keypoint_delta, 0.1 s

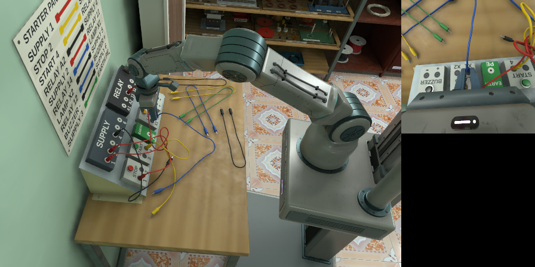R -118 797 737, 9 100 0, -6 1 -100, 10. Base. Camera 1692, 4 77 64, 100 -6 0

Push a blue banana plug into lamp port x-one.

R496506500499501491500501510 B500500500
